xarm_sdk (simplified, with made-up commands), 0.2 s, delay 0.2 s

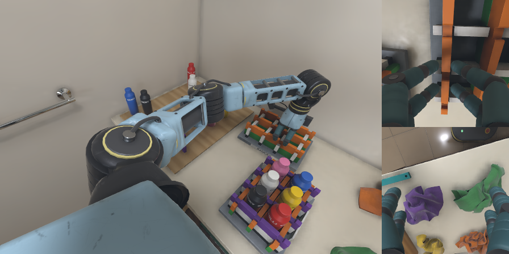R 379 -286 1163, 0 0 -100, 0 100 0, 112, tips 19 -66 131, 19 66 131, -19 66 131, -19 -66 131. L 588 285 973, -2 -2 -100, 94 34 -3, 14, tips 19 15 130, 19 -16 130, -19 -16 130, -19 16 130. Base. Head 62 45. Camera 92 72 1454, 33 62 -71, 88 -47 0
right.set_servo_cartesian([378.8, -285.6, 1163.0, 179.9, -0.1, 179.9])
right.set_gripper_position(850)
right.move_thumb(18.6, -65.8, 131.2)
right.move_index(18.6, 65.7, 131.2)
right.move_middle(-18.6, 65.7, 131.2)
right.move_ring(-18.6, -65.7, 131.2)
left.set_servo_cartesian([587.9, 285.2, 973.3, -178.5, 0.7, 110.0])
left.set_gripper_position(110)
left.move_thumb(18.6, 14.8, 130.3)
left.move_index(18.6, -15.8, 130.4)
left.move_middle(-18.6, -15.8, 130.5)
left.move_ring(-18.6, 15.7, 130.4)
base.move(0.0, 0.0, 0.0)
head.move(62.0, 45.0)

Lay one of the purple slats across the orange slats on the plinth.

right.set_servo_cartesian([378.9, -285.8, 1162.9, 179.9, -0.1, 179.9])
left.set_servo_cartesian([549.4, 320.3, 1020.9, -177.1, 0.6, 108.9])
left.set_gripper_position(142)
left.move_thumb(18.6, 17.0, 130.8)
left.move_index(18.6, -17.6, 131.4)
left.move_middle(-18.6, -17.4, 131.5)
left.move_ring(-18.6, 17.5, 131.4)
base.move(-0.1, 0.2, 0.0)
